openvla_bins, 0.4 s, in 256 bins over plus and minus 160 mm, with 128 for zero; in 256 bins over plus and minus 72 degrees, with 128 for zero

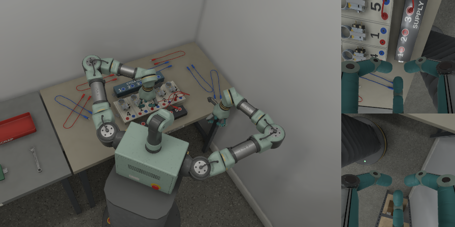R 246 47 1668, -22 55 80, 93 -12 34, 24, tips 0 -20 133, 17 10 133, -17 10 133. L -136 -49 1675, -11 57 81, 93 34 -11, 23, tips 0 20 132, 17 -10 132, -17 -10 132. Base. Camera 1540, 11 -57 -81

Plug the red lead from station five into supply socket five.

63 76 178 133 108 132 43 128 128 128 128 128 128 128 128 128 128 128 128 128 128 128 42 128 128 128 128 128 128 128 128 128 128 128 128
